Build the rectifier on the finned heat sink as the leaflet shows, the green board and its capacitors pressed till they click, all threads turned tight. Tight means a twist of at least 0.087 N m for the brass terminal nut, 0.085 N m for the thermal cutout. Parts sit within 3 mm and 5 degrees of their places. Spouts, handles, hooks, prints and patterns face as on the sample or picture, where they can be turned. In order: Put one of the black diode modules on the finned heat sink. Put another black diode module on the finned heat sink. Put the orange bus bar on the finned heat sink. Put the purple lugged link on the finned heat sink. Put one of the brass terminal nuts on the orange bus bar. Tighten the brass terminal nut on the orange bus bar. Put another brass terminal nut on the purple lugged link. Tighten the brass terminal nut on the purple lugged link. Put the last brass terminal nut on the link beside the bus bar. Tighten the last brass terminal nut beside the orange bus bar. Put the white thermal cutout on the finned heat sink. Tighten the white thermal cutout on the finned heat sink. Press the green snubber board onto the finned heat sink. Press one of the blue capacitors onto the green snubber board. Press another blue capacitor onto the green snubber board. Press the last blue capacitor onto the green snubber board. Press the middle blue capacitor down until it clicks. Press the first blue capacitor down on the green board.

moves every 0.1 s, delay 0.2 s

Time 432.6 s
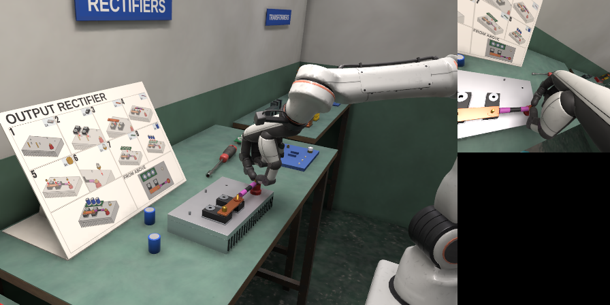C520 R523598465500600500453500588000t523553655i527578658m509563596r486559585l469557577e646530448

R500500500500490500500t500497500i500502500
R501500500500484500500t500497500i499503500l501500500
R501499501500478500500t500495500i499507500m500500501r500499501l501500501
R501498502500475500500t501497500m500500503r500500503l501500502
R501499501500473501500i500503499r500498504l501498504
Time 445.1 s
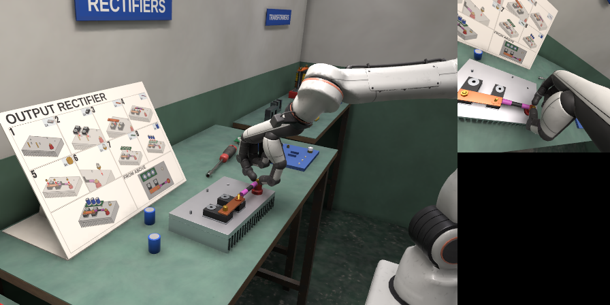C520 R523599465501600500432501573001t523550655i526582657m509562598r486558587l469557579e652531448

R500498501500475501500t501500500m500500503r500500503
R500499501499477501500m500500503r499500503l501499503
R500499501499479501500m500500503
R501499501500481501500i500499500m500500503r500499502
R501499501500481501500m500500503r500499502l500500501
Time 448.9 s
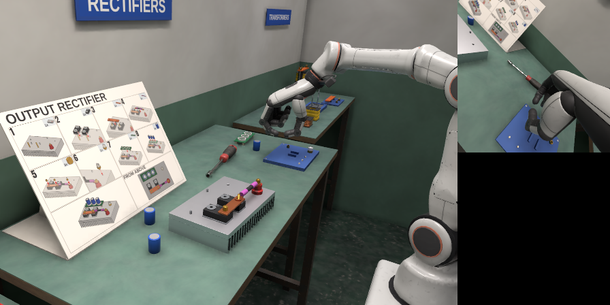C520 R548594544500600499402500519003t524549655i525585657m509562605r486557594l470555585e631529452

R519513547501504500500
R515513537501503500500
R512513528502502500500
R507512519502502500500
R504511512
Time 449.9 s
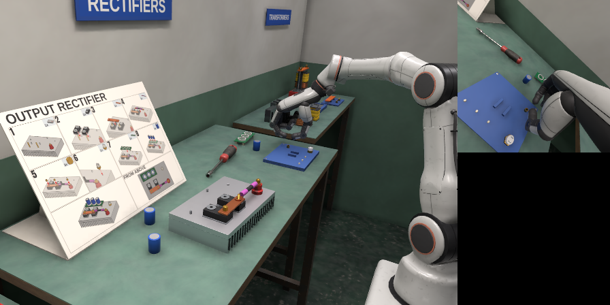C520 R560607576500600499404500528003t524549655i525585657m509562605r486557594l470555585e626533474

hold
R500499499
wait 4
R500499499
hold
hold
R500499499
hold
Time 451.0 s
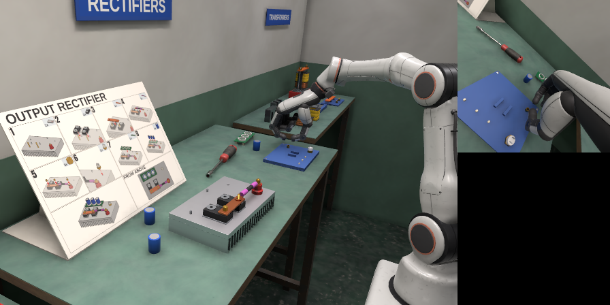C520 R560608576500600500404500528003t524549655i525585657m509562605r486557594l470555585e626533474

hold
R500502497500496500500
R500505495500492500500
R501507495500491500500
R501507495500492500500
R500507496500495500500
R500507498
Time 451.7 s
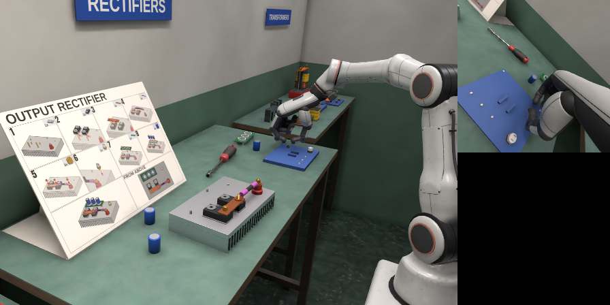C520 R560610574500600500402500518003t524549655i525585657m509562605r486557594l470555585e625534475

R500505499
R500503500
R500501500
hold
Rt500503499i500497500
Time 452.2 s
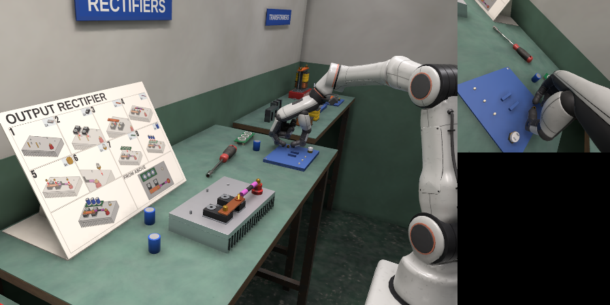C520 R560613574500600500401500515003t524549655i525585657m509562605r486557594l470555585e625534476

Rt500505499i500495500
Rt500505500
Ri501495500
Rt500503500i501495500
Rt500499500i501495500
Rt500501499i500498499m500500499r500500499
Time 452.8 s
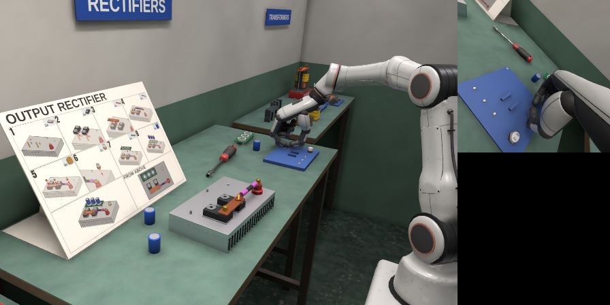C520 R560613574500600500401500515000t524554655i526580657m509562605r486557594l470555585e625534476

Rt501504497i500497497m500500496r500500496l500501497
Rt501506497m500499495l501500496
Rt501506497i501495497m500500495r500500496l501501496
Rt501506498m500500495r500500496l501501496
Rt501504499i501496499m500500496r500500496
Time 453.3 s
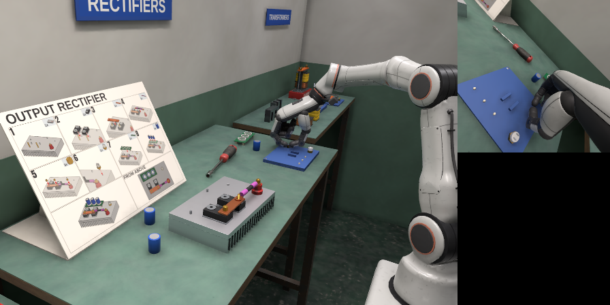C520 R560613574500600500401500515000t524553655i526579657m509562602r486557591l470556582e625534476

Ri500497499m500500496r500501496l500501497
Rt500503499l500501498
Rr499502498
R501498499
R501496499
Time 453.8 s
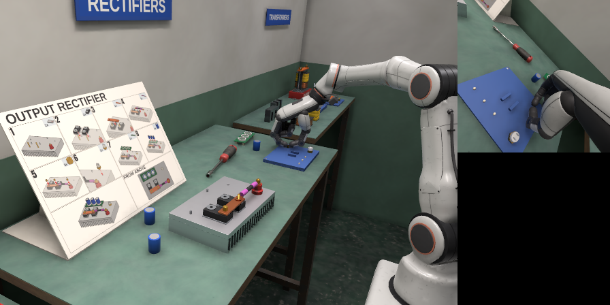C520 R560613574500600500401500515000t524553655i526579657m509562595r486558585l470557577e625534476

R500493499
R500491499m500500501r500500501l500499501
R500492499
R501495499
R501497499
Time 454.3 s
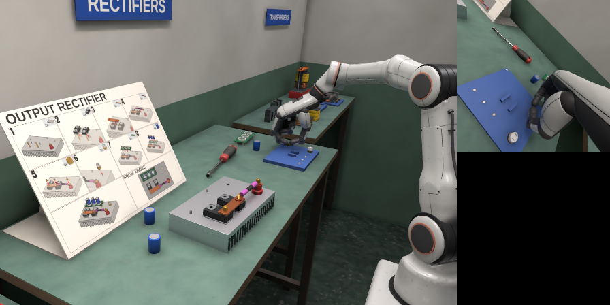C520 R560611574500600500401500515000t524553655i526579657m509562595r486559585l469558577e625534476

hold
R500499500
hold
hold
hold
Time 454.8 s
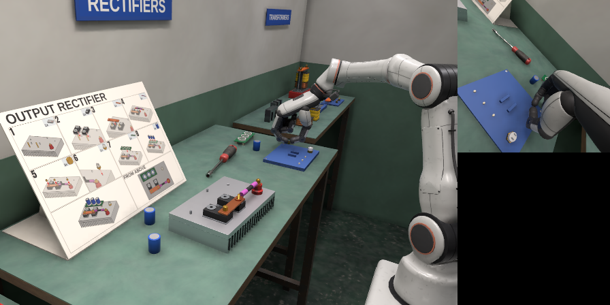C520 R560610574500600500401500515000t524553655i526579657m510562596r486559586l469557577e625534476

R500495498
R500490497
R498486493
R495484487
R490482476500499499500
R486480466500498499500
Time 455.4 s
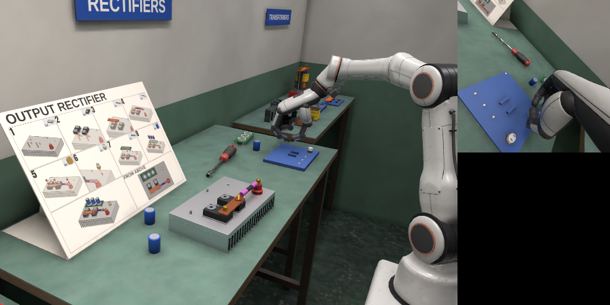C520 R559606572500600500401500515000t524553655i526579657m510562596r486559586l469557577e625534474

R482481457500498500500
R480484453500498500500t501504498r500500499
R479486450499497500500t501505498i501496498m500501498r500501498l501501499
R479488449499497500500m500501497r500501497l501501497
R480489450499497501500t501506497i501495497m500501496r500501497
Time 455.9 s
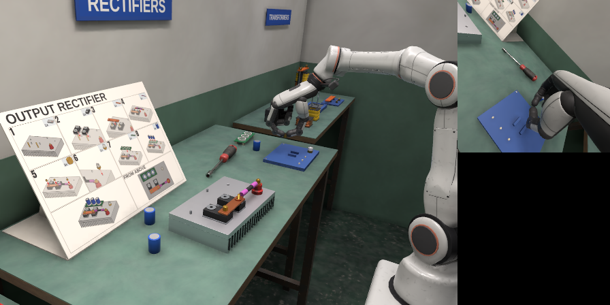C520 R552597554501600501401500512000t524553655i526579657m510562596r486559585l469557577e628530460

R479490450499497501500i501494497m500501496r500501497l500501497
R479491450499497500500r500501497
R479493450499497500500r499501498l500501498
R480493449499497501500m500500499r499501498
R480493449499497501500
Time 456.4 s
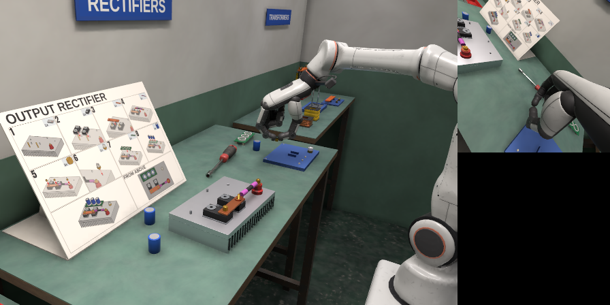C520 R541592526501600501400501507000t524553655i526579657m510564590r486560581l469559573e635529446

R479494449499497501500
R479495449499497501500
R480495450499497501500
R481496449499497501500
R480497449499497501500
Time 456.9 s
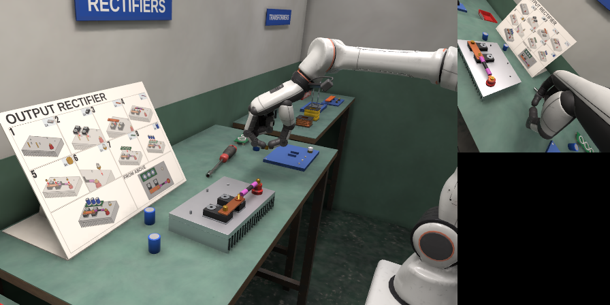C520 R530589498501600501400501502000t524553655i526579657m510564589r485561579l469559572e644530439

R480497449499497501500
R481498450499497501500
R481499450499497501500
R482500451499497501500
R483502452
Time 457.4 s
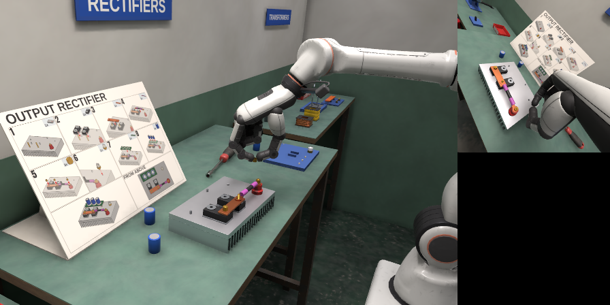C520 R520588470501600501400501496000t524553655i526579657m510564589r485561579l469559572e650530442

R486503460499499501500
R489505469499499501500
R493506480
R495507486
R497508492499499500500i501495497
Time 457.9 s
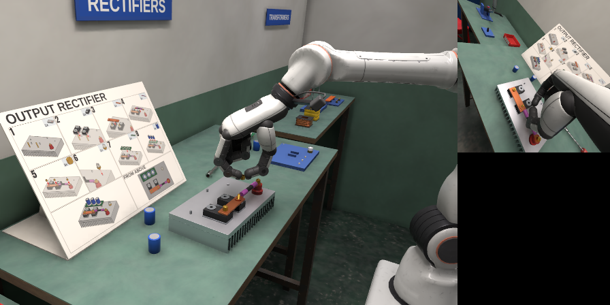C520 R512589447501600501400501493000t524553655i526579657m510564589r485561579l469559572e647530446

R499508497t501504498i501497498m500500501r500500501l501500501
R500506500t501503498i500497498m500499503r500499503l501499503
R501504501499500501500m499499504r500499504
R501502501m499499504r500499503l501499503
Rm500500503r500499502l501499502
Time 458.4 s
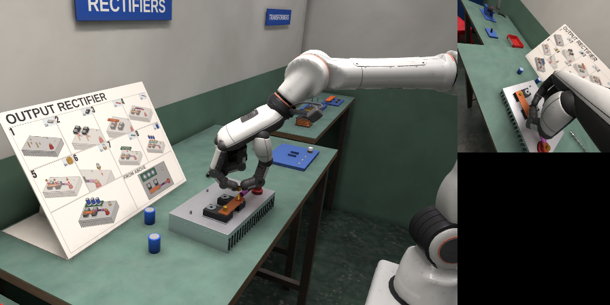C520 R510593442501600500400501492000t525553655i526579657m510563591r486560581l469559573e646530447

hold
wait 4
R501500502t500503499m500500501r500500501l501500501
hold
hold
hold
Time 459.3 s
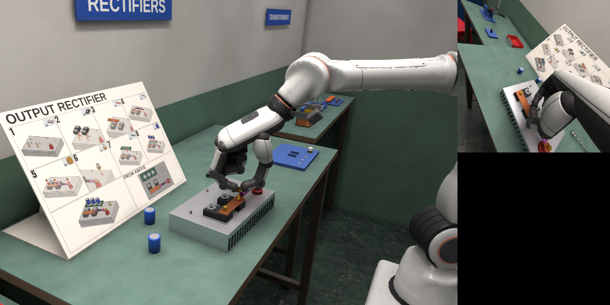C520 R510594443500600500400500492000t525553655i526579657m509563595r486559585l469557577e646530447

R502501501
R503502501
R503503501
R502503501
R501503500
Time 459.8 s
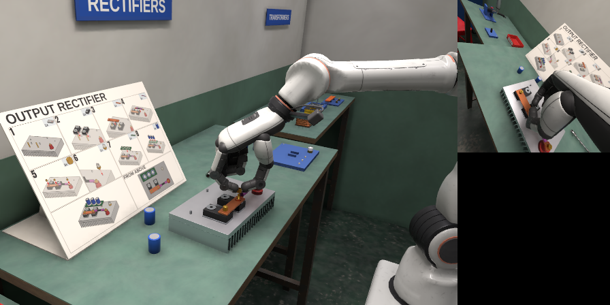C520 R511595443500600500400500492000t524553655i526579657m509563595r486559586l470557577e647530447

R501502500
R501502500t501504498
hold
R500501501r500500499
Ri501496498m500500499l500500499
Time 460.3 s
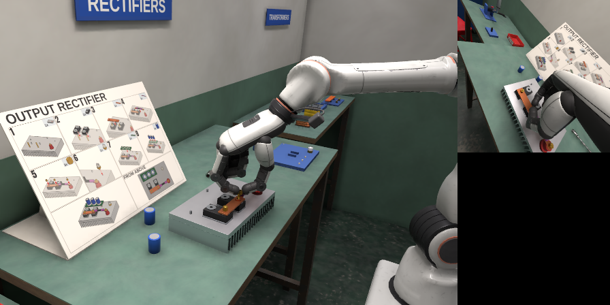C520 R511596443500600500400500492000t524553655i526579657m509563595r486559586l470557577e647530447

Rt500505498i501495498m500500498r500501497l500501498
R501500500t500503499i501497499r500501498
Rm499500500r499500500l501500500
Rm500500501r500499501
Ri500496498m500500502
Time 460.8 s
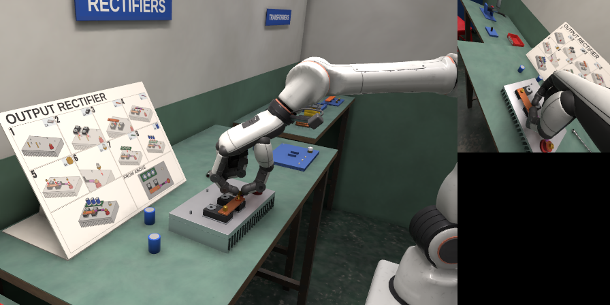C520 R511596443500600500400500492000t525554655i526579657m510563594r486560583l469558576e647530447

R501500501t500503499m500500501
R501501501i500495498m500500499r500501499
R501502501i501495498l500501499
R501503500t500504498m500501498r499501498
R501502500500503500500t500505498i501494497m500501497r499501497l500501498
